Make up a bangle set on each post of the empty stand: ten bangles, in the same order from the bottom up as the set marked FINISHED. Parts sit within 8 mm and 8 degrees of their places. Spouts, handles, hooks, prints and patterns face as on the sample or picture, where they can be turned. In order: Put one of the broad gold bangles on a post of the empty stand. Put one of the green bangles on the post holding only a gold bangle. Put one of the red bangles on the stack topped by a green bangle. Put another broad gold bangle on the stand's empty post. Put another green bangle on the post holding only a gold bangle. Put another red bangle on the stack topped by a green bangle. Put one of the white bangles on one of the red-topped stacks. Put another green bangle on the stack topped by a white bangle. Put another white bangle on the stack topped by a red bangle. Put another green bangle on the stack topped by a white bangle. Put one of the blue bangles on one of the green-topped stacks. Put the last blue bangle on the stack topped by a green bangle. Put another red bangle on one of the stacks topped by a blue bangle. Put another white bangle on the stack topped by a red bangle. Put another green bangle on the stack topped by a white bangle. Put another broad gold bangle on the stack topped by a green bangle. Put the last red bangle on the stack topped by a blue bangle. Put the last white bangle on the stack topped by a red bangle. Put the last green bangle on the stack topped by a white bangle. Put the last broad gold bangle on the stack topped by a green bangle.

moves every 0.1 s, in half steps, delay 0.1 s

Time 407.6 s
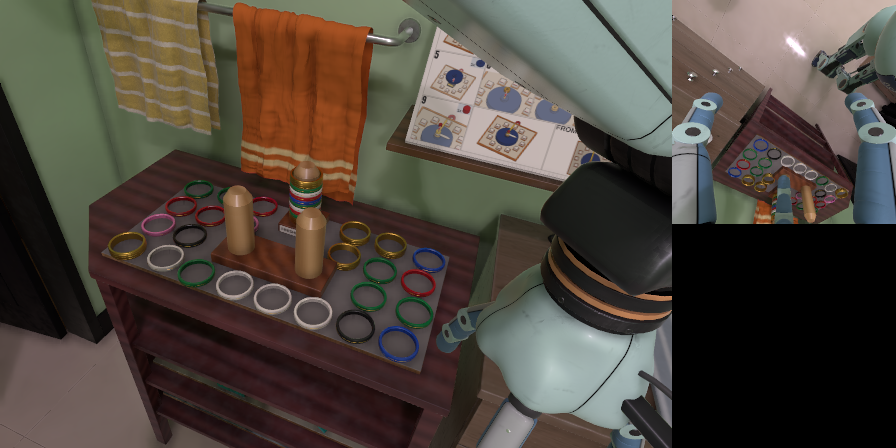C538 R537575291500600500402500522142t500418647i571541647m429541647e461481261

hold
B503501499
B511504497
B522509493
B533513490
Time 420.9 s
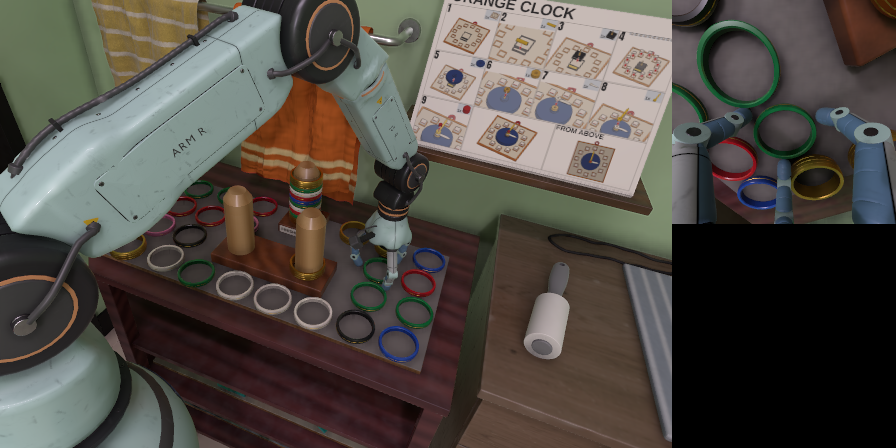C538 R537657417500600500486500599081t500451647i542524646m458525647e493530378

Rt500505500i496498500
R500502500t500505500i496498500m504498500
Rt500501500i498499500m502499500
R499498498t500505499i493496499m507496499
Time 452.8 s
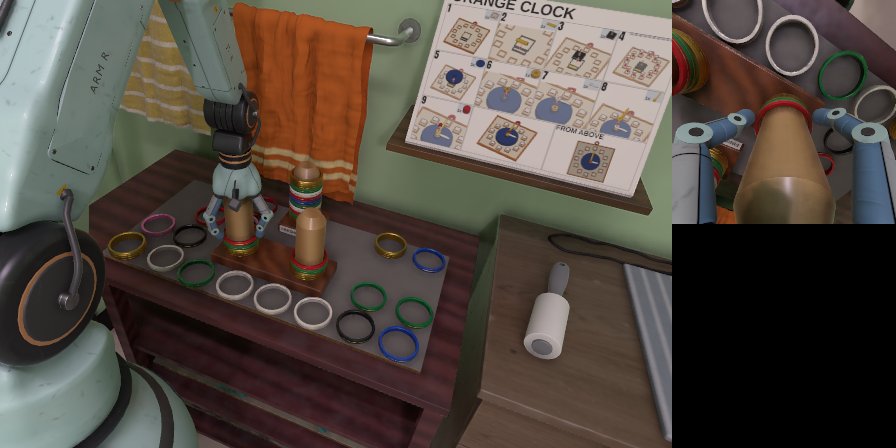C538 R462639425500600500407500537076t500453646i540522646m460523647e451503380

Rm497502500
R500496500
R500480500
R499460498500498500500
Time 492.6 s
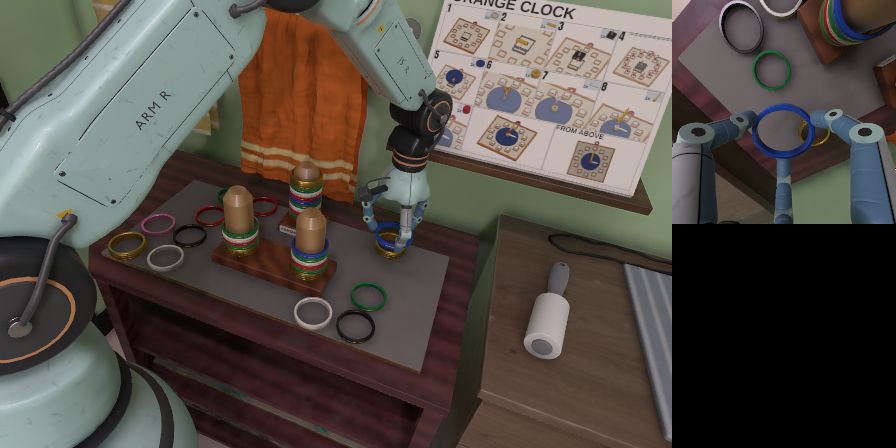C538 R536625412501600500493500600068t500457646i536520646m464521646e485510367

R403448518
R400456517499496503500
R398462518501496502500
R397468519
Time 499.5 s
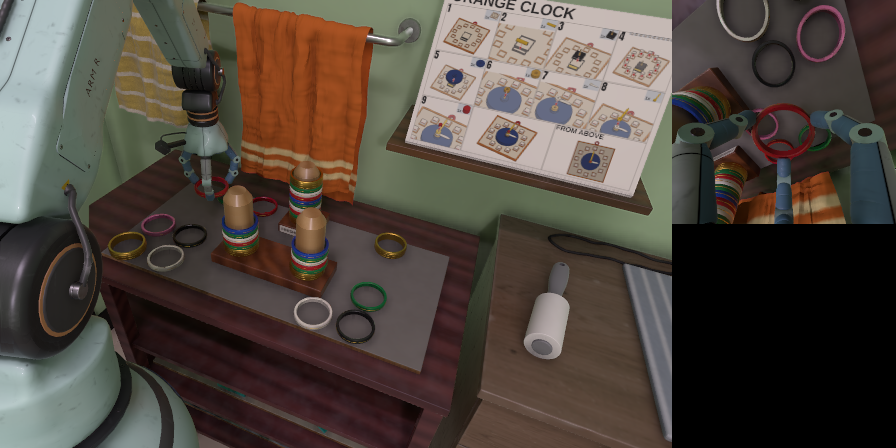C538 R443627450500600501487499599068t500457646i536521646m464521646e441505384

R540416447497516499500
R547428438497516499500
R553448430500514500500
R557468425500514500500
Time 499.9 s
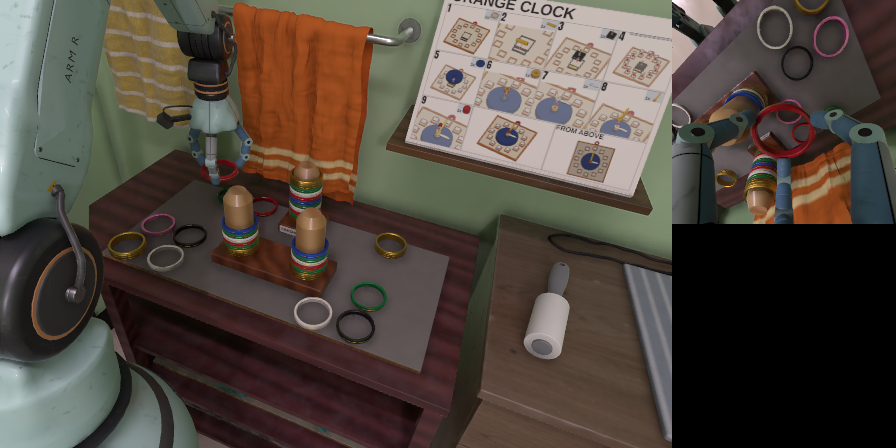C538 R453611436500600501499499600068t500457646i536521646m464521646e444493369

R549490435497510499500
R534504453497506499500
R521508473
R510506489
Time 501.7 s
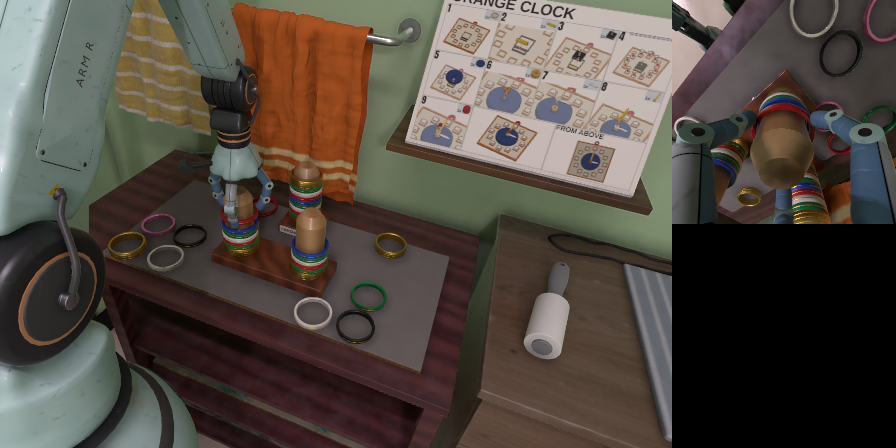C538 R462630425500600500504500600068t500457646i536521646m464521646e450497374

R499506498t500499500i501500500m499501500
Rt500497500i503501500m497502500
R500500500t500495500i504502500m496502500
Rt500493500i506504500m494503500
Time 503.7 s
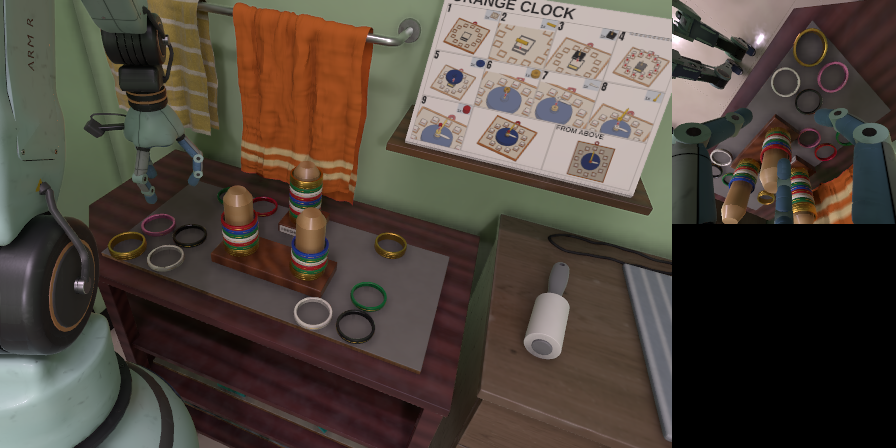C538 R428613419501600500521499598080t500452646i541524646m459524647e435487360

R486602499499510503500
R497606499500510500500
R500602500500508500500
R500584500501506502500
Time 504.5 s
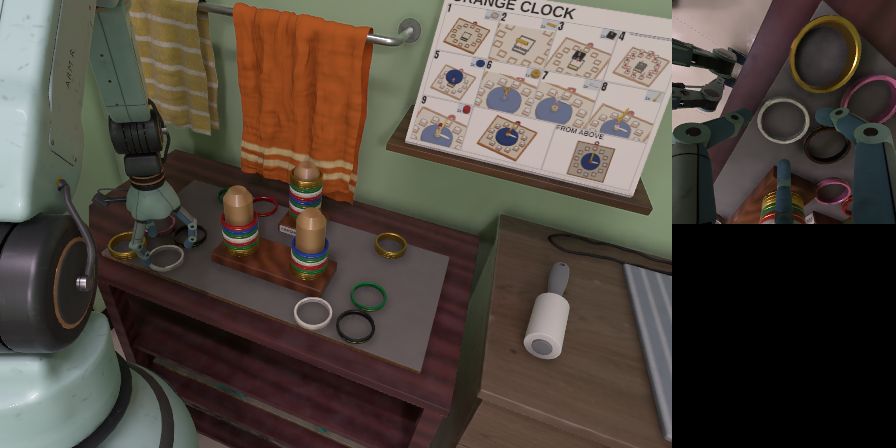C538 R423649418500600500532500595081t500451646i542524646m458524647e431506385

hold
hold
R502520499i499500500m501500500
R502540496t500504500i495497500m505497500
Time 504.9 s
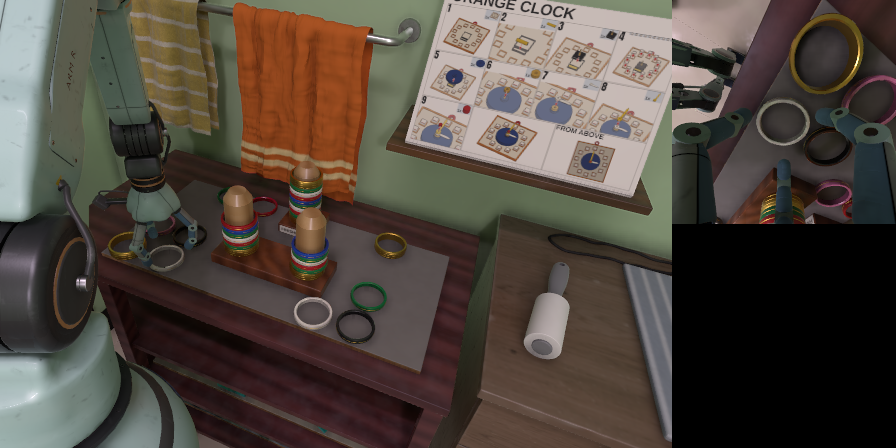C538 R423651418500600500532500595081t500451646i542524646m458524647e431507387

R501538497t500505500i496497500m504498500
R500522500t500505500i496497500m504497500
R500510500t500505500i497498500m504498500
R500504500t500503500i496498500m505498500
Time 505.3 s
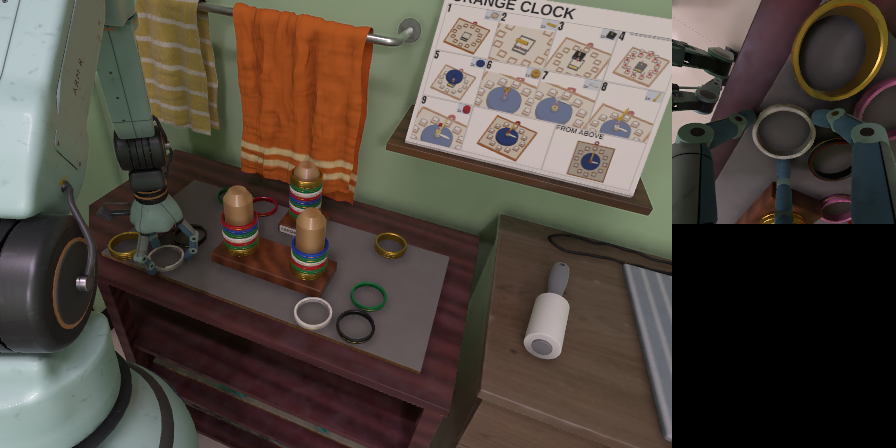C538 R423657418500600501532499595072t500457647i538521646m461522646e430511390

R500488500t500506499i491495499m509495499
R500464500t500508498i487493497m513493497
R504428500500498500500i488494498m511493498
R509404499500496500500
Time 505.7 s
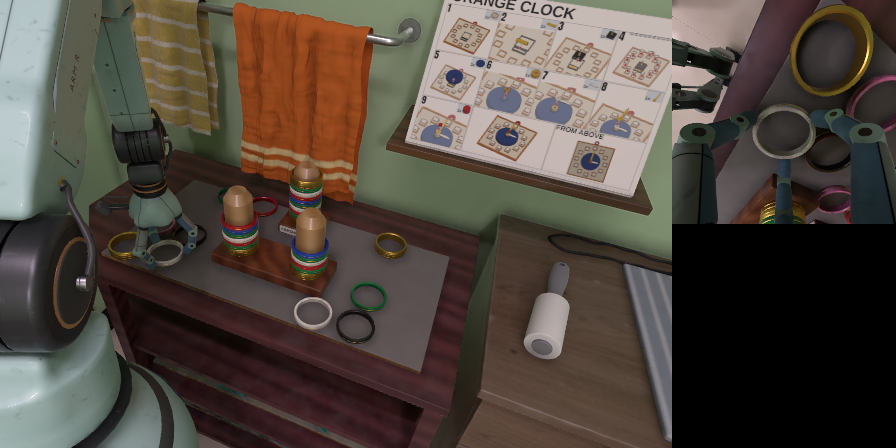C538 R423651418500600500532500595068t500458646i537520646m463521646e431508388

R518392503498494501500
R528394504498494501500
R540400508500494500500i490494498
R553406510499494498500
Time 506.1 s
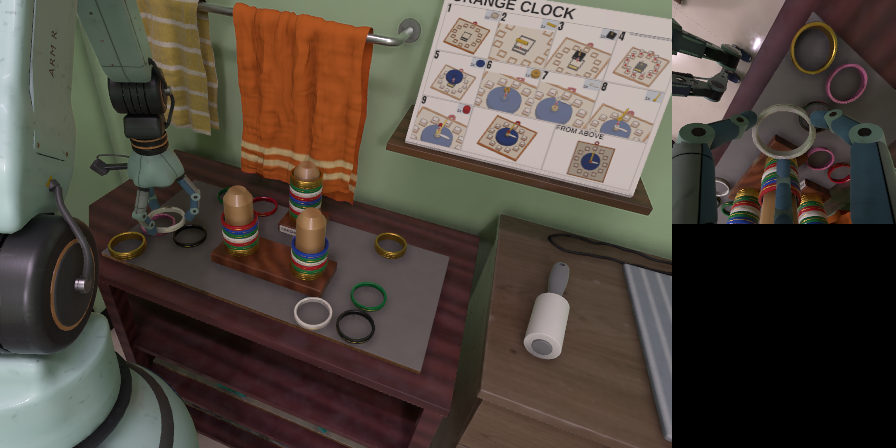C538 R428628419500600501528500596068t500458646i536521646m463521646e434494372

R569418514499494498500
R585434516500494500500
R598456517500494500500
R599474519499494498500
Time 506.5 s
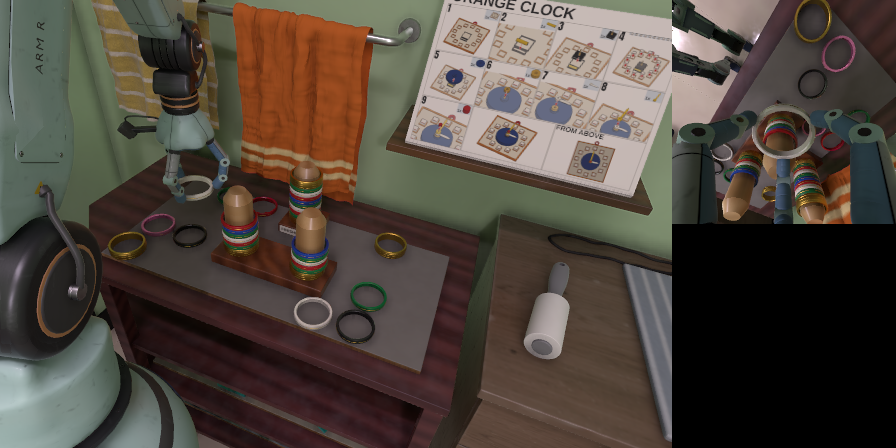C538 R447611422499600501523499597068t500458646i536520646m463521646e442487359

R583492517499496498500
R561506512
R535510507
R517508504
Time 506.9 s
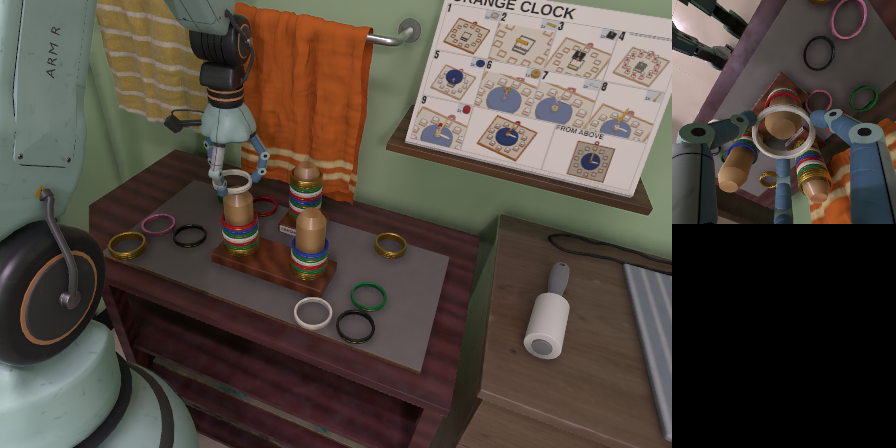C538 R461610425499600500521500598068t500458646i536520646m463521646e446488361

hold
hold
hold
R497510499
R499524498
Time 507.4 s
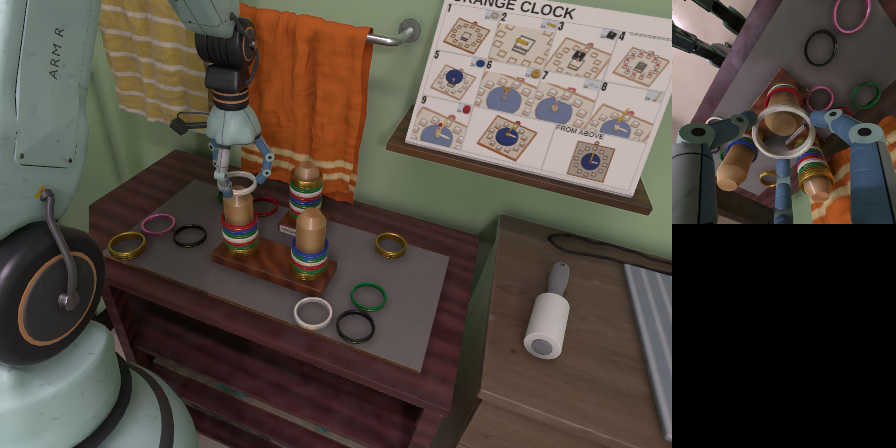C538 R462611425500600500521500598068t500458646i536520646m463521646e447489362

R500542500
R500554500
R500556500
R500552500
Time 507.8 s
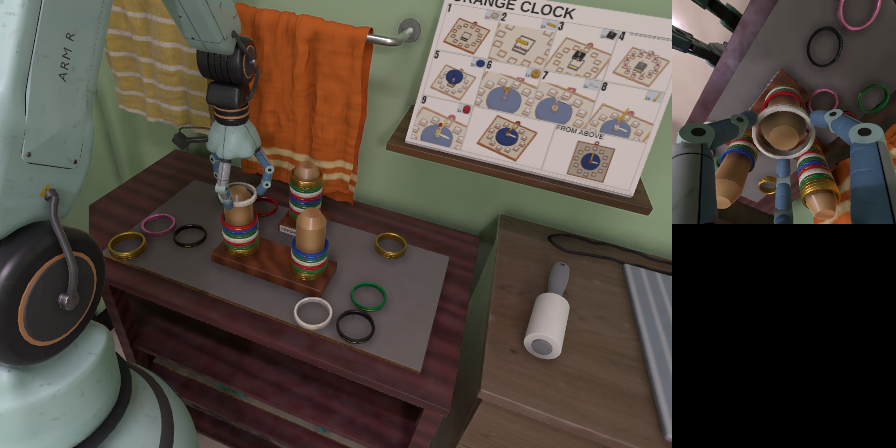C538 R462621425500600500521500598068t500458646i536520646m463521646e448494369

R500538500
R500524500t500506499i492495498m508495498
R500512500t500502500i497498500m503498500
R500508500t500499500i501501500m499501500
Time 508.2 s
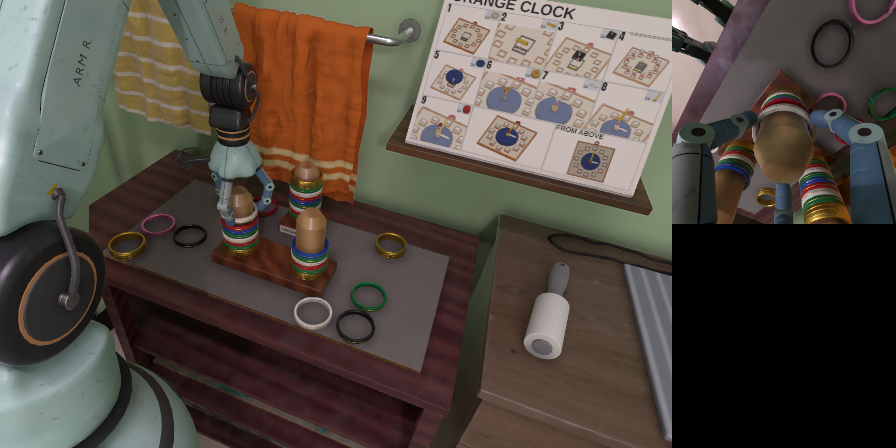C538 R462628425500600500521500598068t500457646i536520646m463521646e449496372

Rt500497500i503502500m497502500
Rt500495500i504503500m496503500
Rt500493500i506504500m494504500
Rt500495500m496503500
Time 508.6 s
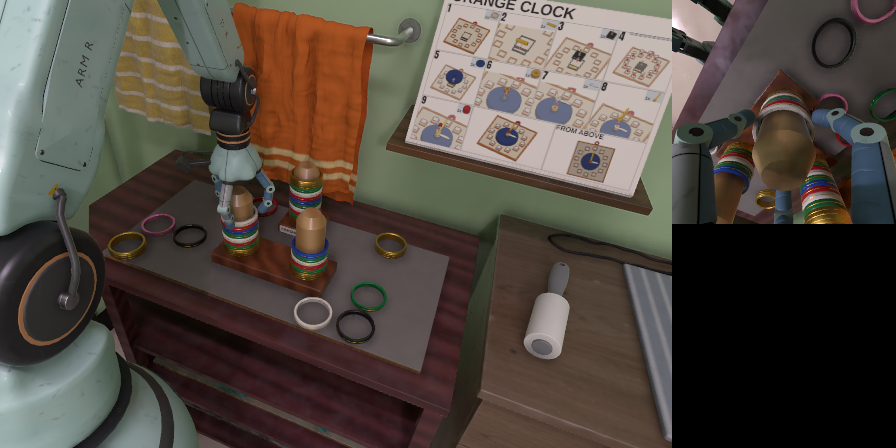C538 R462629425500600500521500598075t500454646i539522646m460522647e449497373

Rt500498500i503502500
R500496500i501501500
R500480500
R498458501
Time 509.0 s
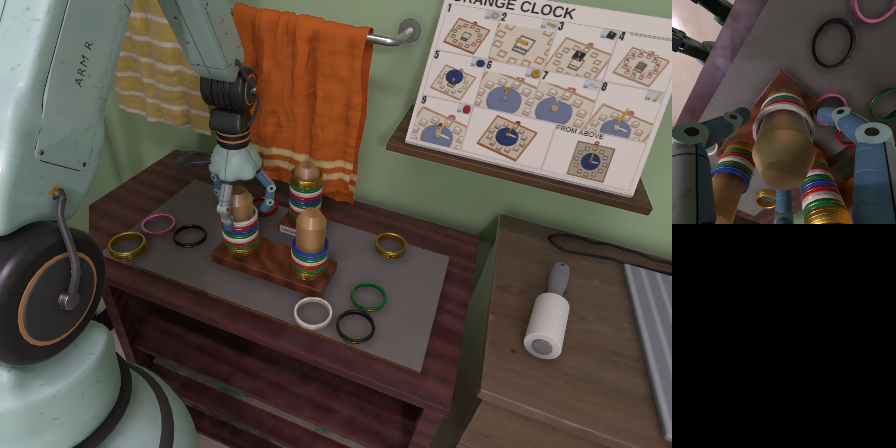C538 R462628425500600500521500598085t500450646i544525647m456525647e449496372

R494434509
R486422523500502500500
R471444553498504501500
R460476583498506501500
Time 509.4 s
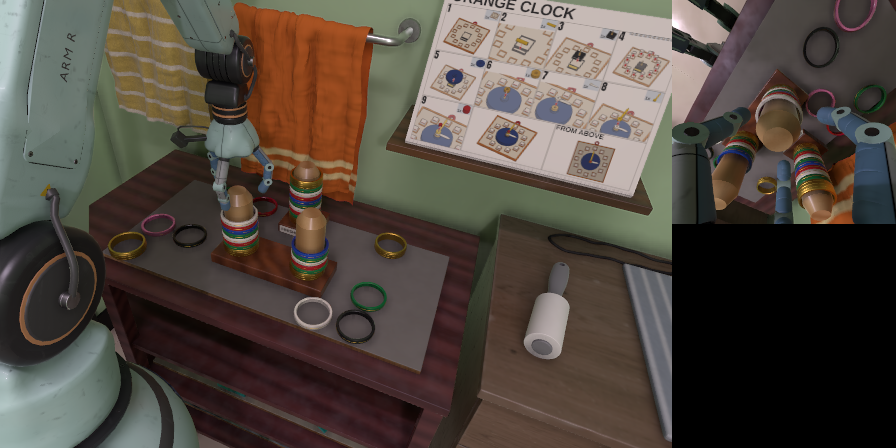C538 R459614429500600501522499598085t500450646i544525647m456525647e446492367

R459512598500506500500
R462536599500504500500t500501500i499499500m501500500
R469556594500504500500t500505500i494497500m506497500
R476568587502506499500t500501500i499500500m501500500
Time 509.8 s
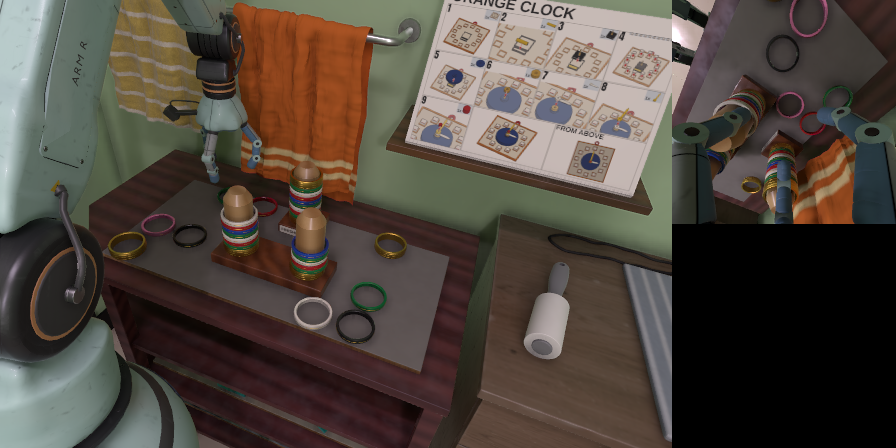C538 R451617449500600499526501597084t500450646i543525647m457525647e444504383

R481576584503506501500m500499500
R485580579503506501500t500499500i502501500m498501500
R491586574i501500500
R495588569503504501500
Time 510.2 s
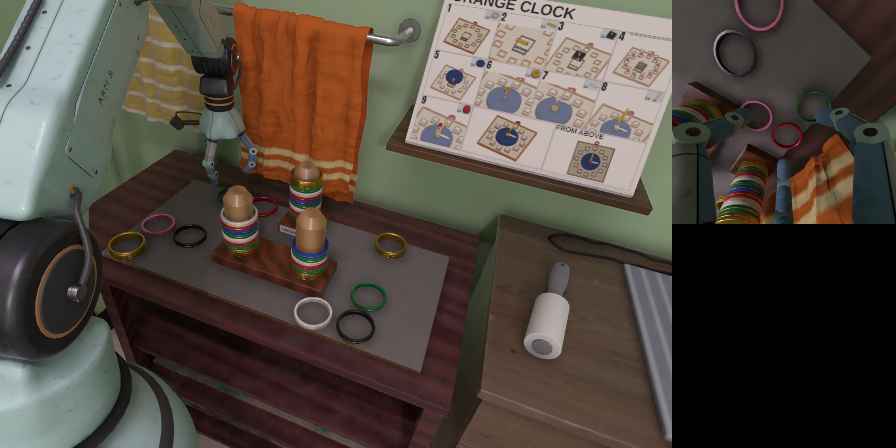C538 R447634467500600499530501595081t500451646i542524647m458524647e442523398

R499576555503504501500
R501560539
R504536521
R501518506
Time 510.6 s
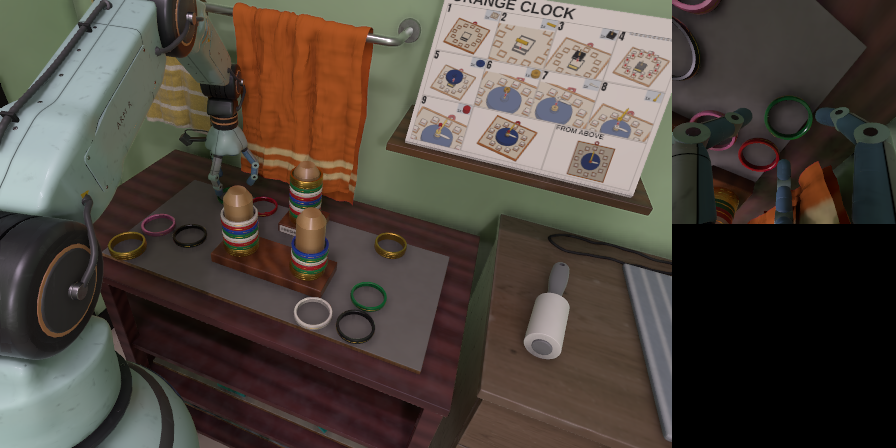C538 R446647477500600499532501595081t500451646i542524647m458524647e442537404

R500506500
hold
hold
hold
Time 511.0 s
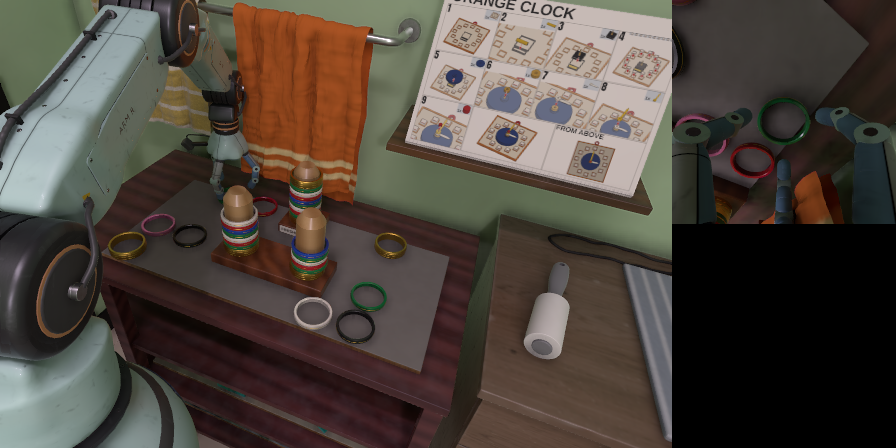C538 R446650478500600500532500595081t500451646i542524647m458524647e442539405

R502522499t500502500i497498500m503498500
R502542499t500506499i492496499m507496499
R502540499t500505500i496498500m504497500
R500522500t500505500i496498500m504498500
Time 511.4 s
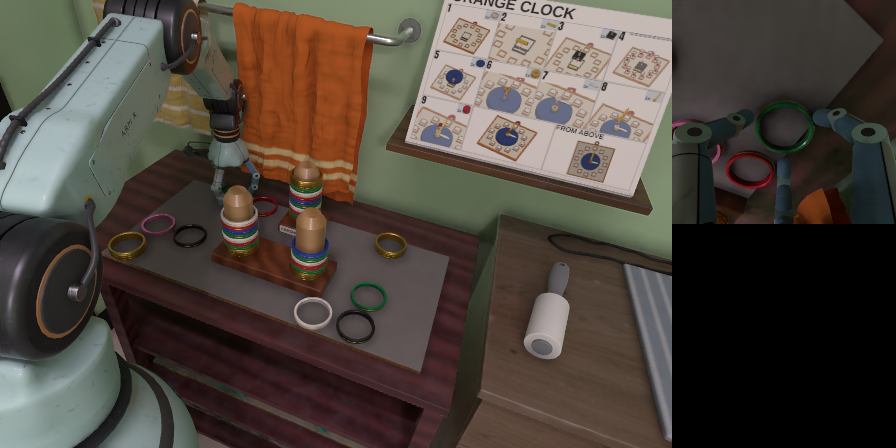C538 R446656478500600500532500595072t500455646i538522646m462522646e442542406

R500510500t500500501m502499500
R500502500t500503500i493496499m507496499
R500490496t500507499i489493498m511494498
R501470490t500509499i489493498m512494498
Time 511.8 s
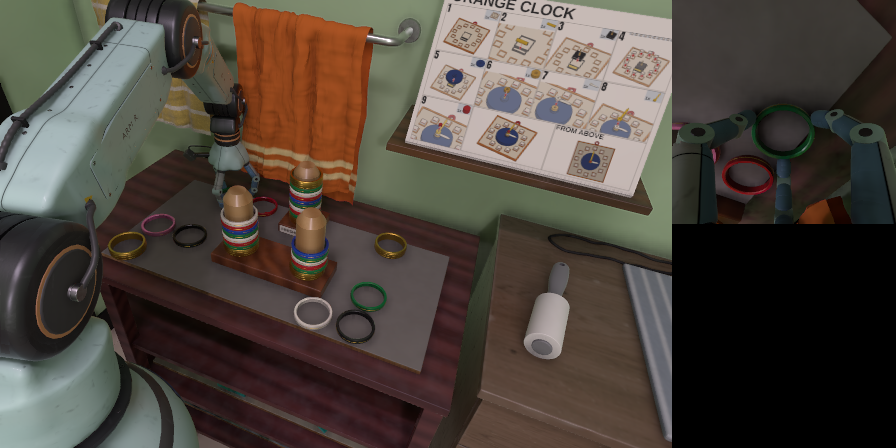C538 R446657478500600500532500595070t500456647i537521646m463521646e442543407

R500438477500498500500t500509498i489494498m511495498
R500416462500496500500m510495498
R501408452498494501500
R502410447497492499500m510494498
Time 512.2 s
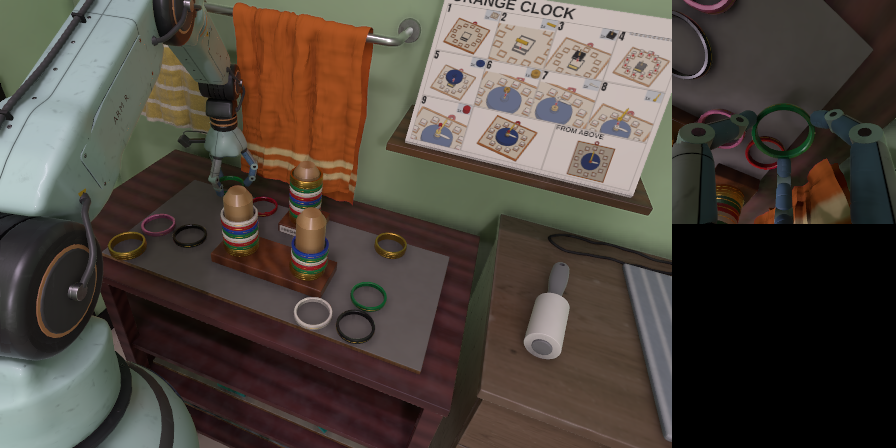C538 R447642472500600501530499595068t500457646i536521646m464521646e443531402

R507414442499492498500
R510418435500492500500
R514424428498492501500
R518430423497492499500
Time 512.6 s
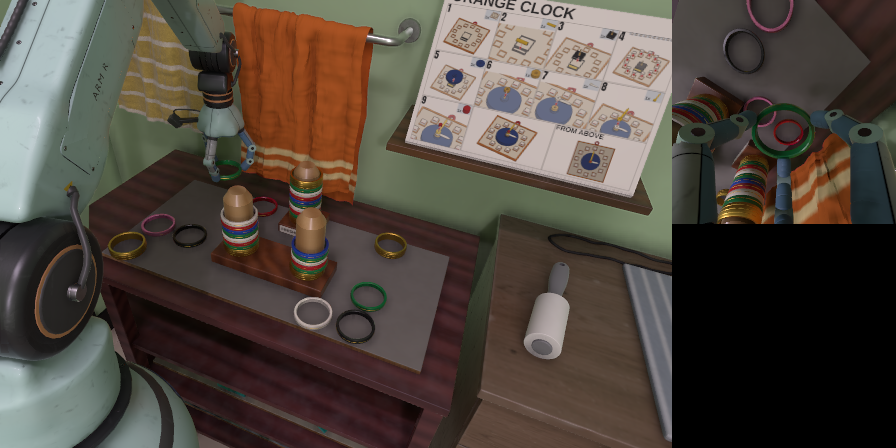C538 R449622456500600501523499597068t500457646i536521646m464521646e443507386

R524442417497490499500
R533454412498492501500
R538468409498492501500
R539480410497492499500
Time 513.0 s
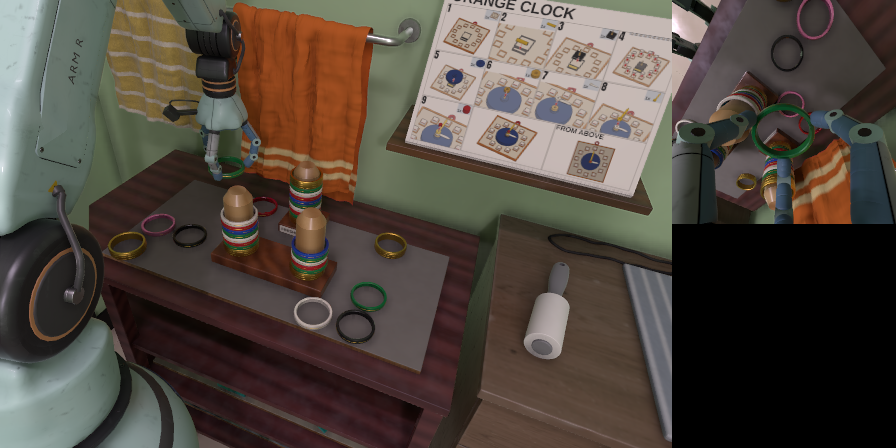C538 R454612440500600501518499598068t500457646i536521646m464521646e444496374

R535492427
R527500448497498499500
R515502472
R508502486
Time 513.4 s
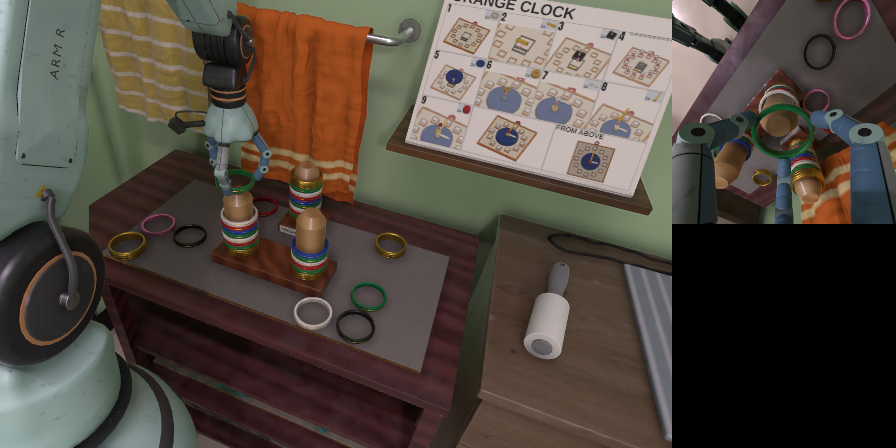C538 R461611426500600500515500599068t500457646i536521646m464521646e446490363

hold
hold
hold
R501516502
R499534503
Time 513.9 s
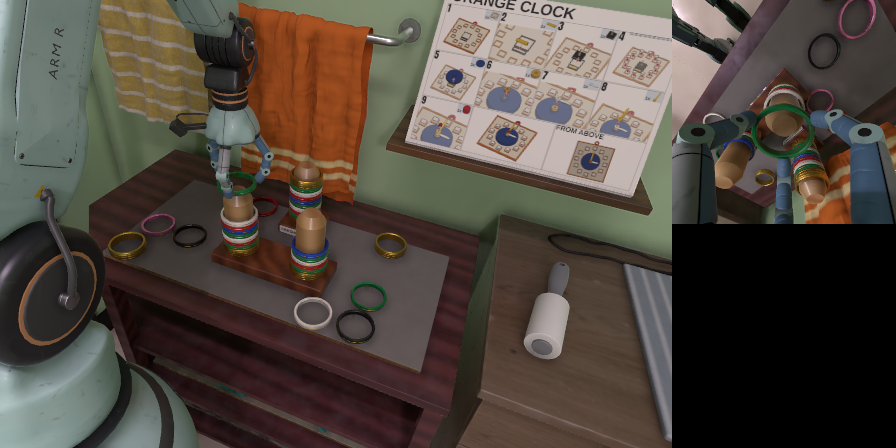C538 R462611425500600500515500599068t500457646i536521646m464521646e446489362

R498556501
R498564501
R500552500
R500530500t500506499i492495498m507495499
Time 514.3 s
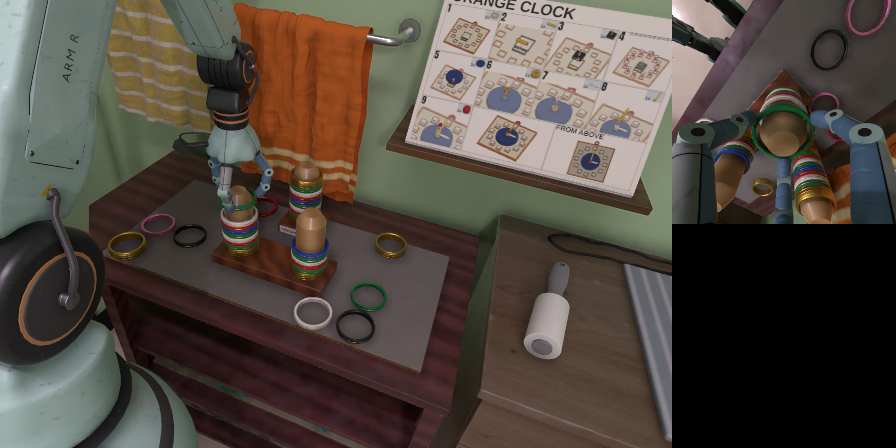C538 R461623425500600499515501599068t500457646i536521646m464521646e448495370

R500514500t500502500i497498500m503498500
R499506498t500499500i501501500m499501500
R500502500t500497500i503502500m498502500
Rt500495500i504502500m496503500
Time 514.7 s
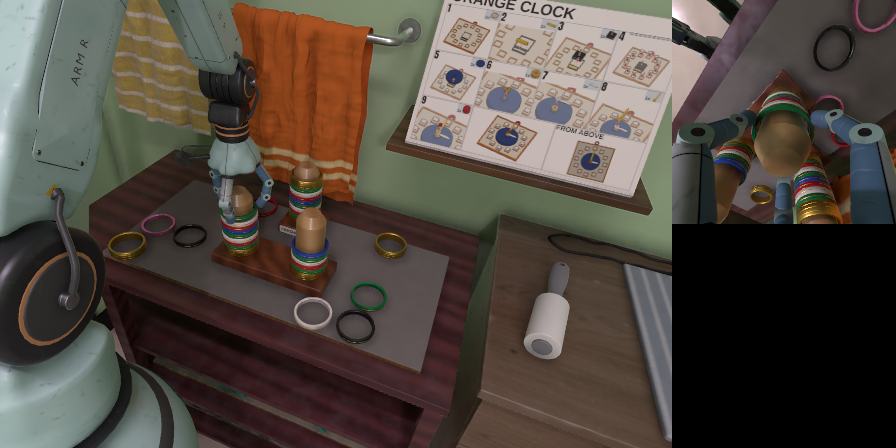C538 R461626425500600500515500599070t500456646i537521647m463521647e449496372

Rt500493500i506503500m494504500
Rt500496500m495503500
Ri503502500
R500498500
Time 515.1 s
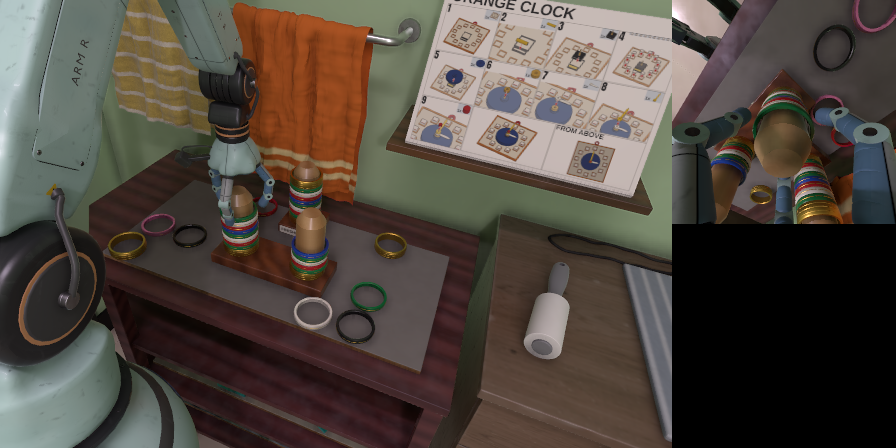C538 R462626425500600500515500599084t500450646i543525647m457525647e449496372

R500482500
R497462499500498500500
R483442499500496500500
R461432498500494500500
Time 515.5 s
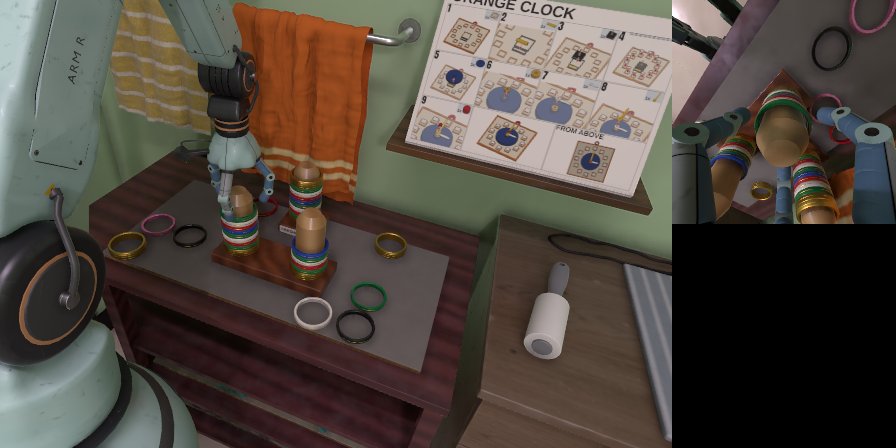C538 R461620425500600500514500599084t500450646i543525647m457525646e447492367

R433442499500492500500
R410458499500492500500
R398472502498492501500
R392482501499490503500
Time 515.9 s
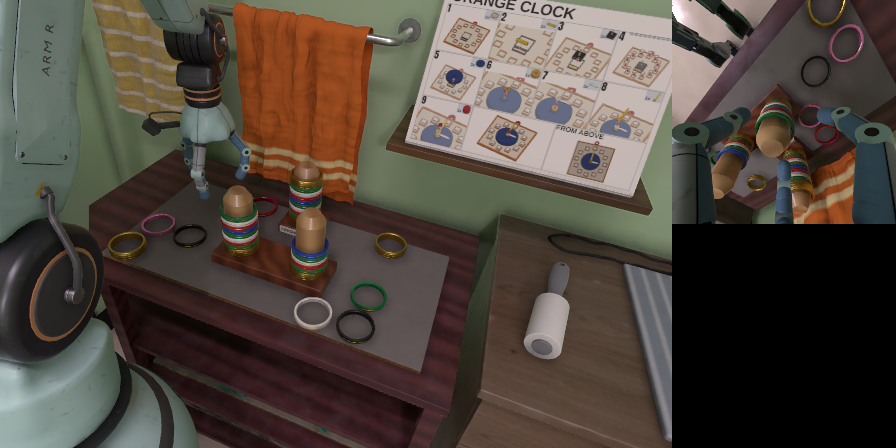C538 R445609425501600500508500600084t500450646i543525647m457525646e440487360

R392494501501490502500
R392504501501490502500
R392516501499492503500
R397528500498492501500
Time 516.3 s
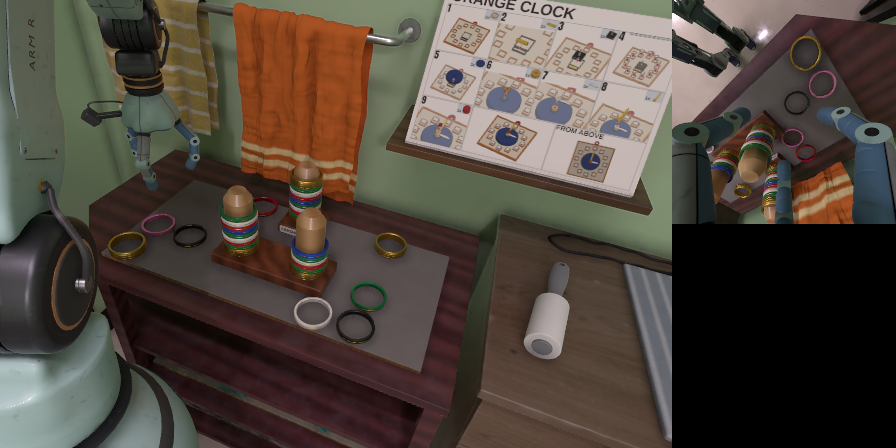C538 R421608425501600500501500600084t500450646i543525647m457525646e432488361

R407550501498494501500
R420568500501496502500
R451586500501496502500
R479602501
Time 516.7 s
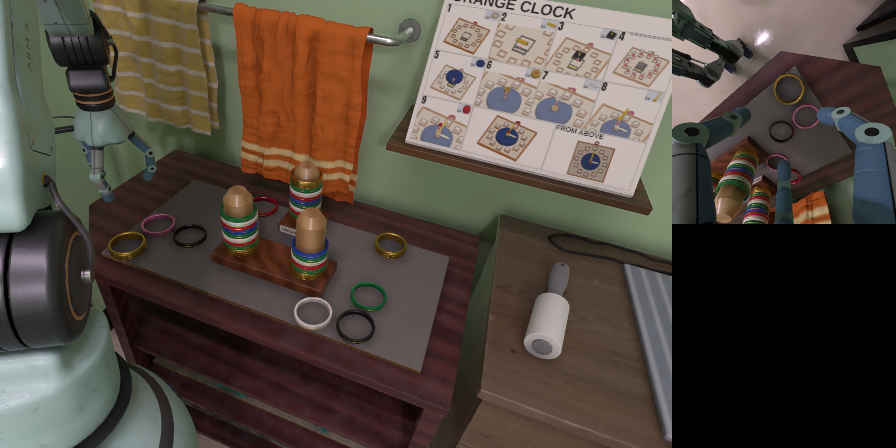C538 R402620425501600500497500600084t500450646i543525647m457525646e423495372

R496608500
R500604500
R502586499
R502560499
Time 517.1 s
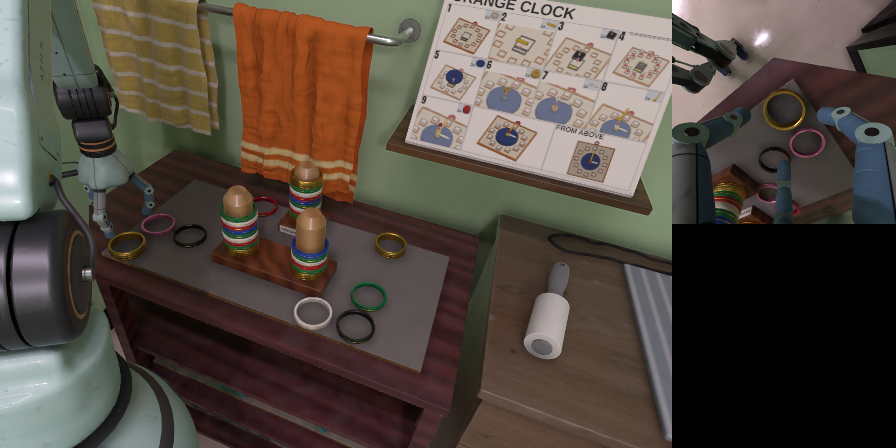C538 R401641425501600499496501600084t500450646i543525647m457525646e420504382

R500534500
R501516502
hold
R500500500
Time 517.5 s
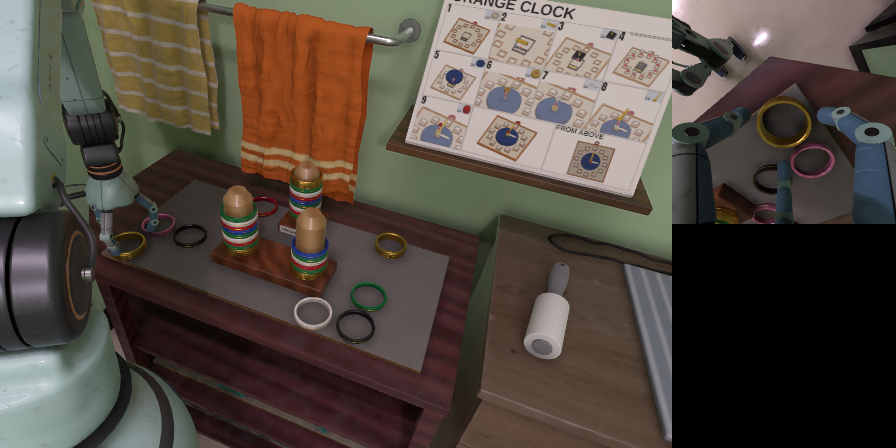C538 R401650425500600500496500600084t500450646i543525647m457525646e418510387

hold
hold
R500516500t500501500i499499500m501499500
R500532500t500505500i494497500m506496500
R501532502i496498500m504497500
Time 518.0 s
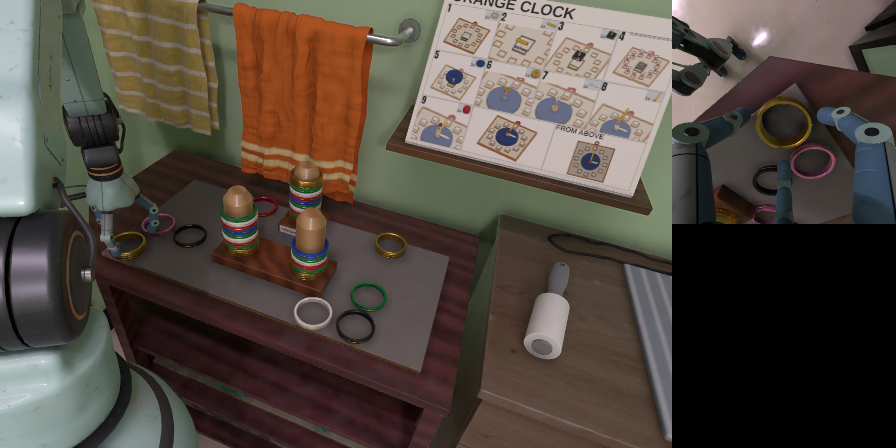C538 R401651425500600500496500600084t500450646i543525647m457525646e418511388

R501520502t500505500i496498500m504497500
R500510500t500505500i496497500m504498500
Rt500505500i496497500m504498500
Ri495497499m505498499
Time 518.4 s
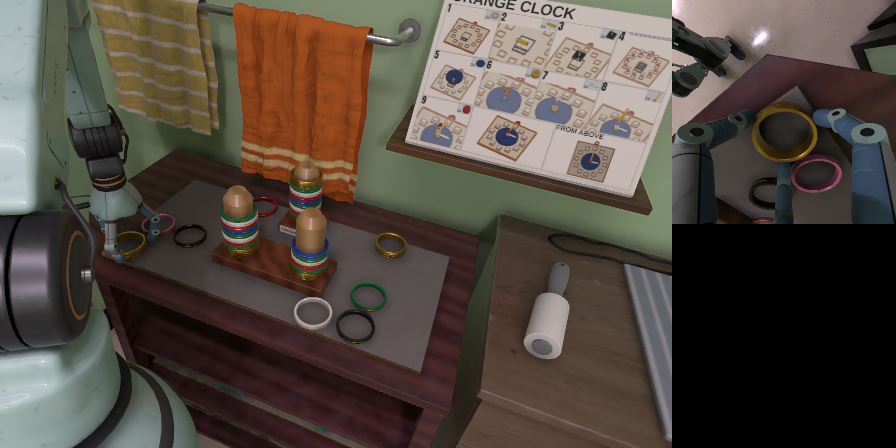C538 R401656425500600500496500600071t500457646i538522647m462522647e417514391

R500498500t500506499i492495498m508495498
R502482499t500508498i488493497m511493497
R509462499
R525436499i489494498m510494498
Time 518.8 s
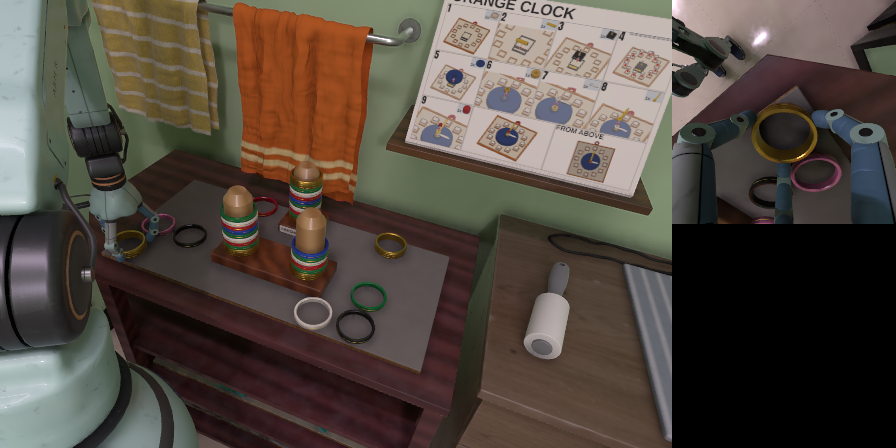C538 R401653425500600500496500600068t500458646i537521646m464521646e419511389

R541414498
R556408499t500508499
R564412501i490494498
R571418501500498500500
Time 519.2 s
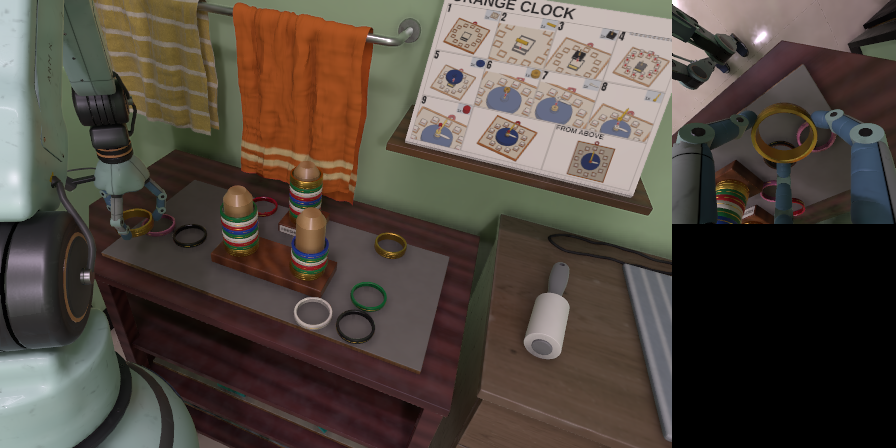C538 R411635425500600500496500600068t500458646i537521646m464521646e427498377

R575422501
R582428499
R588434498
R593442499499498498500
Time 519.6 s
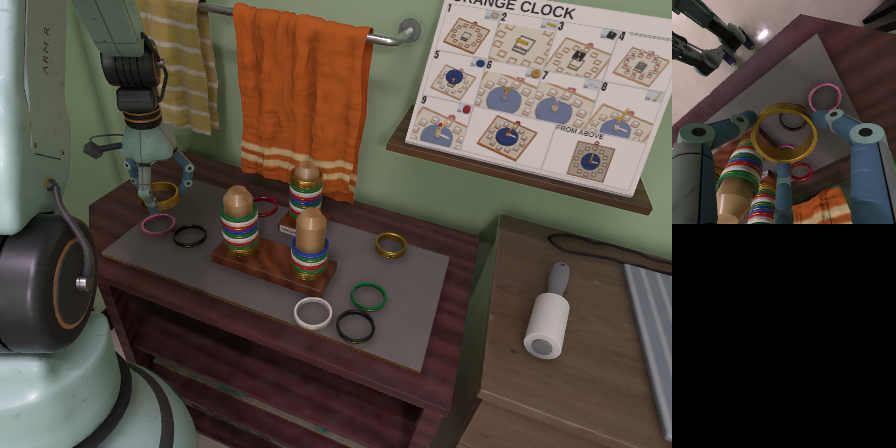C538 R426620425499600501495499600068t500458646i537521646m464521646e434491368

R597450501
R602462501
R599478500
R583496501
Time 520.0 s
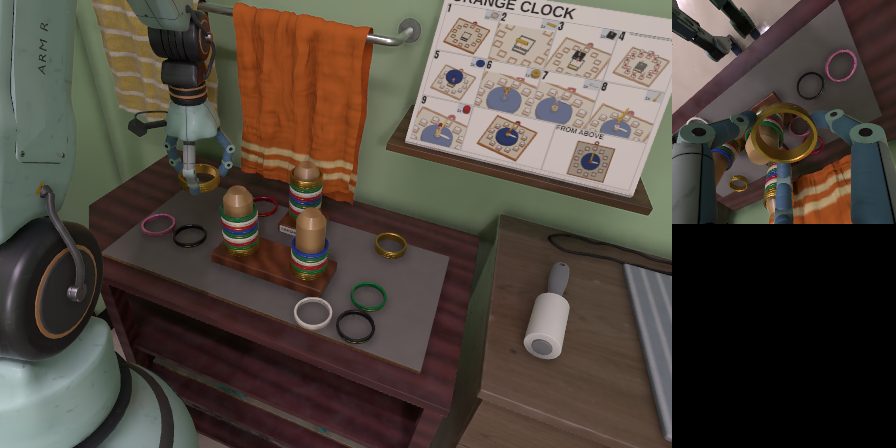C538 R447609425499600501494499600068t500458646i537521646m464521646e442487360

R559510501
R535512500
R514508501
hold
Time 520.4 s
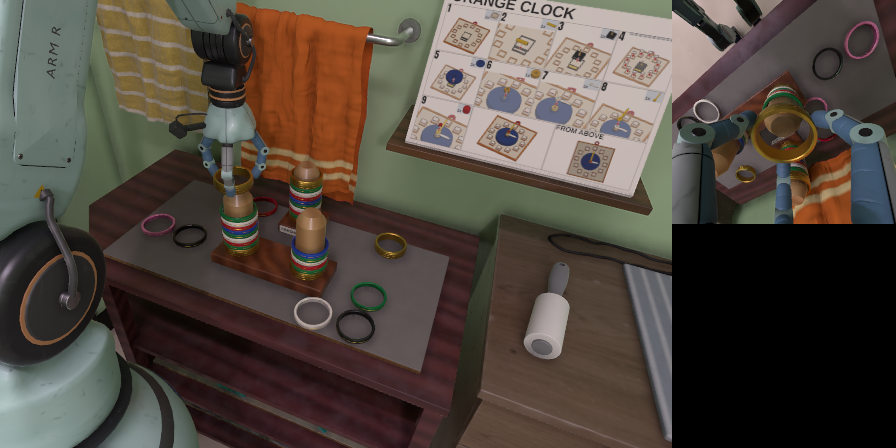C538 R461610425500600500494500600068t500458646i537521646m464521646e446489362

R500500500
hold
R500500500
R500502500
R501512502
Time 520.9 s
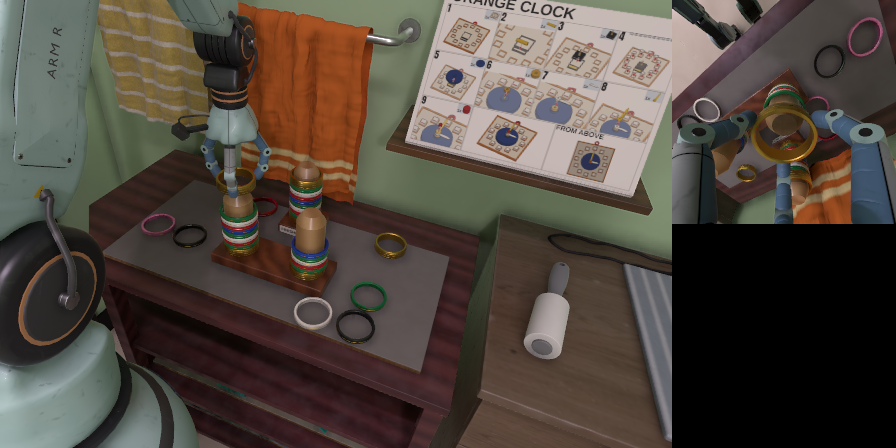C538 R462610425500600500494500600068t500458646i537521646m464521646e446489362

R501526502
R501544502
R500552500
R500542500
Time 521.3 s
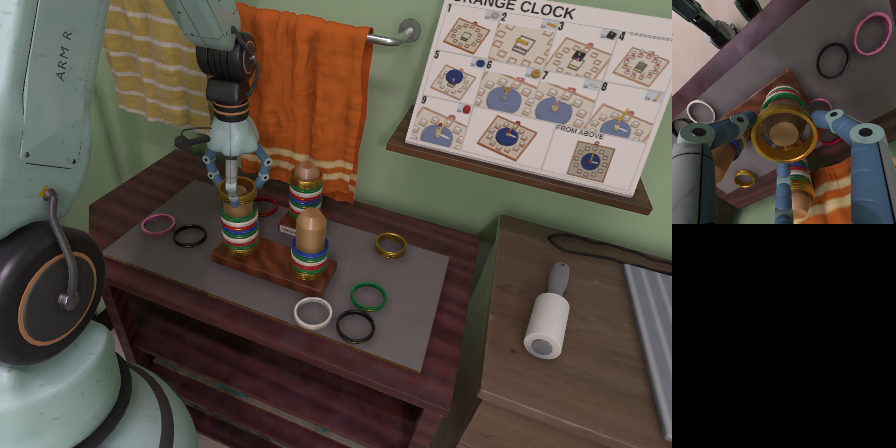C538 R462619425500600500494500600068t500458646i537521646m464521646e448492367

R500526500t500506499i493495499m508496499
R501514497t500502500i498498500m503499500
R500506500t500499500i501501500m499500500
Rt500497500i502502500m497501500
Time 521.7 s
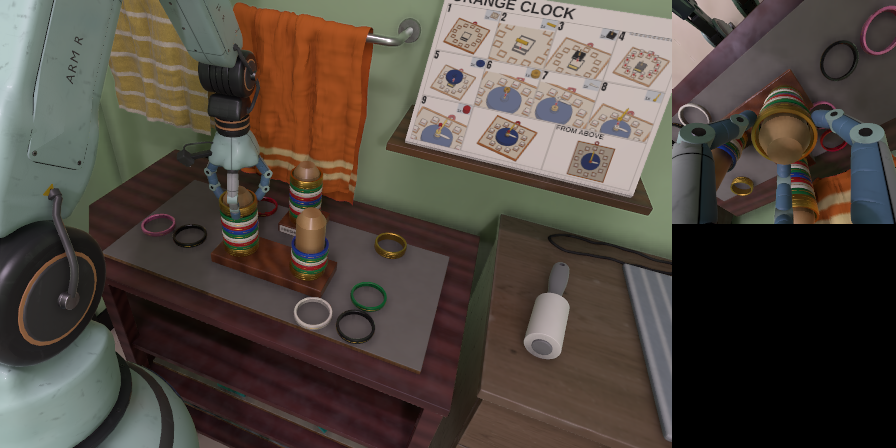C538 R462623425500600500494500600070t500457647i537521646m463521646e448494369

R500500500t500495500i504503500m496502500
Rt500493500i506503500m494504500
Rt500495500i504502500
Rt500498500
